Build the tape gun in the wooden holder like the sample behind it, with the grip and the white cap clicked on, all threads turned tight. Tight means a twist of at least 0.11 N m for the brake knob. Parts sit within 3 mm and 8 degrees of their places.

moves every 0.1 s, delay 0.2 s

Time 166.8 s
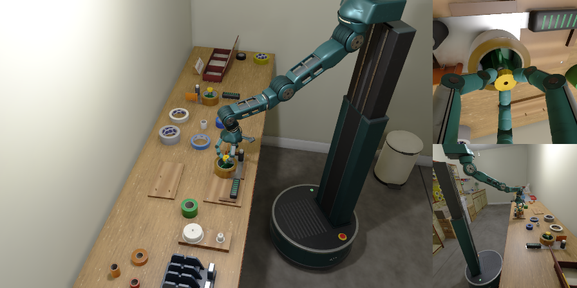C541 R514797566480597484427474437025t500479652i518510651m482510652e571720590

R499499497500557500500t500516493i481489489m520490489
R499499498499557500500t500514494i483491491m518491491
R499499498499557501500m518491491
R498499498500557501500m518491491
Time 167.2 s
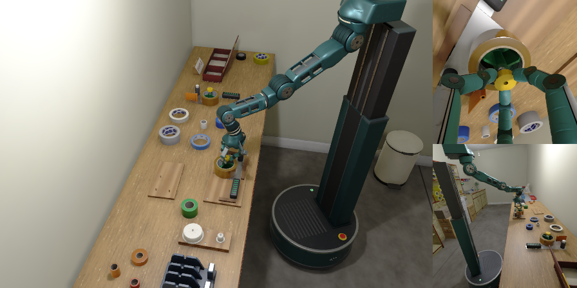C541 R514797565475597505404474514025t500479652i518510651m482510652e570719590

R498499499500557501500t500515493i482490490m519490489
R498499500500557501500t500517492i479488488m522489487
R497499500500557501500t500519491i477487486m524488485
R497499500500557501500t500520490i476486485m525487484
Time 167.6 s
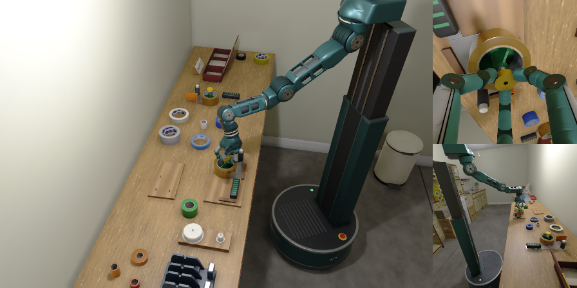C541 R514797565489596524456474586025t500479652i518511652m482510652e572724592

R497499501500558501500m525487484
R497499502500558501500m525488485
R497499502500558501500m525488484
R499500502500554501500m526487483
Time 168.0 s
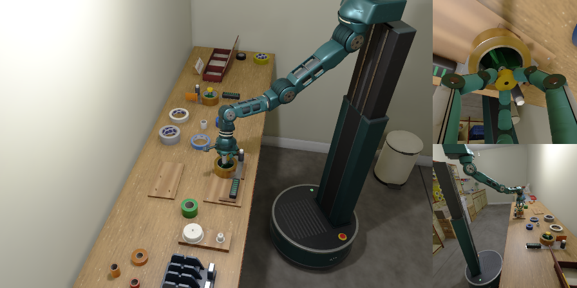C541 R514797565508596526525473593025t500480652i519511652m483510652e573725592

R502500499500535501500t500517491i478488486m528486482
Rt500516492i479489487m530485482
R503500497501504500500i479490487m530485482
Ri479490487m530485481
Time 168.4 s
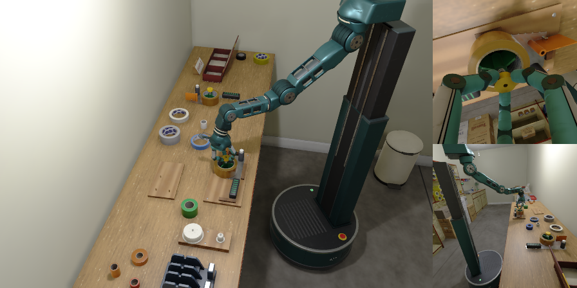C541 R512797566521597514579475555024t500482650i516509651m479512653e575727593

Ri479490487m530485481
Rt500512494i483493491m524489487
Rt500504499i494497498m509496497
Rt500499500i501500500m499500500
Rt500499500
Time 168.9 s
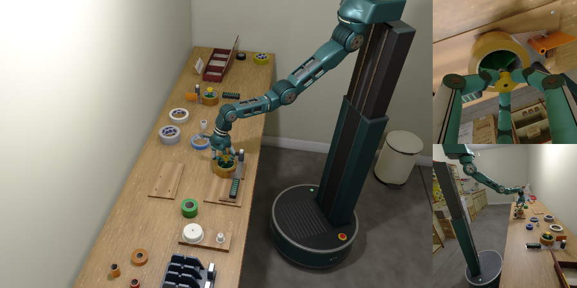C541 R512797566521597514581475554024t500482651i516509651m478513653e575727593

R504498498t500498500i501501500m499500500
R505486499t500497500i501500499m499501499
R506474500500500500500t500493500i504502499m496502499
R509471503497498504500t500487501i510506500m492505499
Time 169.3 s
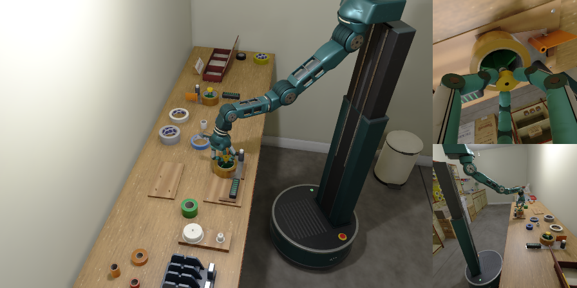C541 R512796565521597514581475552030t500480651i520511652m476514654e575727593

R514473507495496507500t500485501i513508501m491505499
R519476510494495510500t500488501
R523478511493494513500m496502500
R525479511492494514500
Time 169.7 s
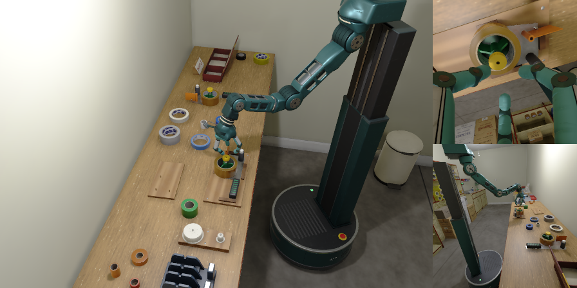C541 R516783566512599509581485556052t500466652i529517652m469518652e582736596

R525479511492493515500
R525480511493493515500
R524480511493494515500
R520483509494495512500
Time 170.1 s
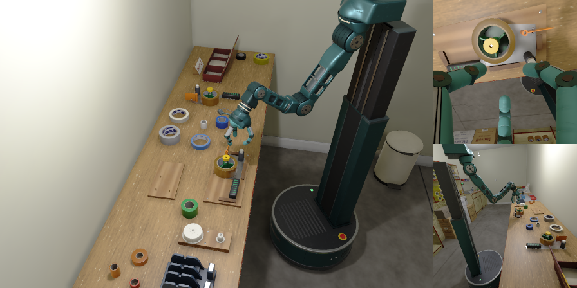C541 R526774571489599497576510564059t500462652i532519652m467519652e597750604

R515488507496496509500
R508493503498497506500
hold
hold
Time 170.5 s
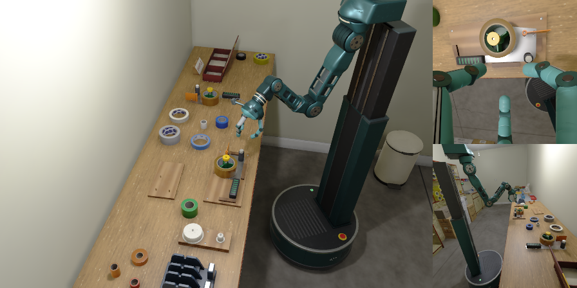C541 R534767574472595488568528567059t500462652i532519652m467519652e610757610

R499501500
hold
hold
R500500501
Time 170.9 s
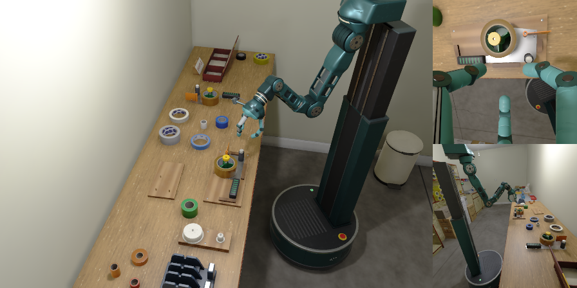C541 R534767574472595488568529568059t500462652i532519652m467519652e611757611

hold
R500501500
hold
hold
hold
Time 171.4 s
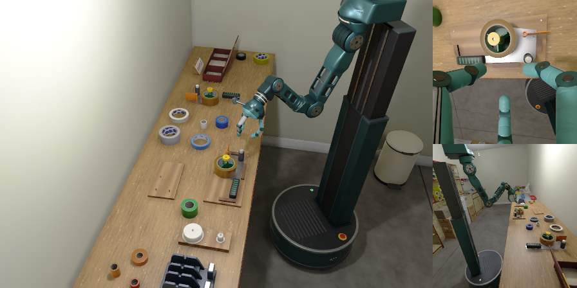C541 R534767574472595488568529568059t500462652i532519652m467519652e611757611

hold
hold
hold
hold
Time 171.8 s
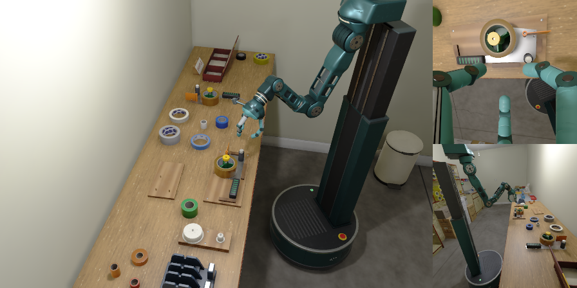C541 R534767574472595488568529568059t500462652i532519652m467519652e612757611

hold
hold
hold
hold
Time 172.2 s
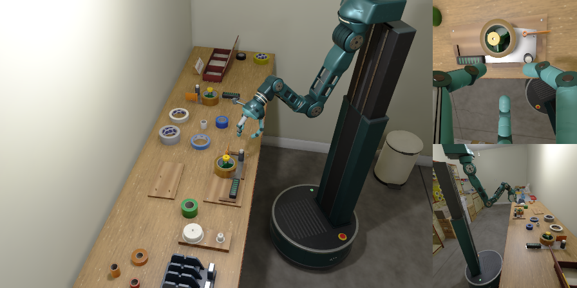C541 R534767574472595488568529568059t500462652i532519652m467519652e612757611

done
